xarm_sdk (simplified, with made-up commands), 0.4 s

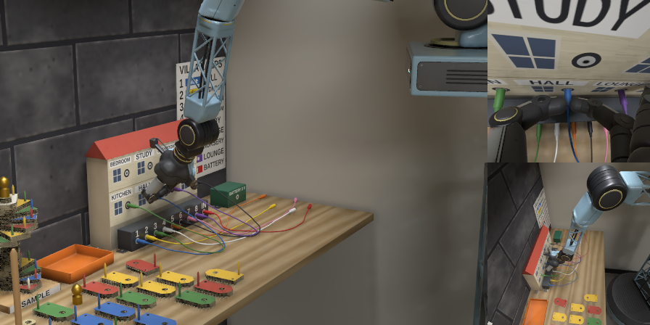R 838 -221 112, 53 -38 -76, -44 -89 13, 2, tips 0 -15 158, 30 120 162, 0 11 161, -30 126 155. Base. Camera 234 1792 709, 17 -96 -23, -98 -17 0
arm.set_servo_cartesian([838.3, -220.7, 111.9, 169.9, -39.5, -19.7])
arm.set_gripper_position(14)
arm.move_thumb(0.0, -14.6, 158.2)
arm.move_index(30.3, 119.6, 161.6)
arm.move_middle(0.0, 11.1, 161.5)
arm.move_ring(-30.3, 126.2, 155.4)
base.move(0.0, 0.0, 0.0)

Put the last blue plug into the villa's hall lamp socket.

arm.set_servo_cartesian([833.8, -219.5, 116.8, 169.8, -39.9, -19.8])
arm.set_gripper_position(25)
arm.move_thumb(0.0, -15.6, 158.1)
arm.move_index(30.3, 120.4, 161.7)
arm.move_middle(0.0, 12.1, 161.5)
arm.move_ring(-30.3, 126.1, 155.5)
base.move(0.1, 0.0, 0.0)
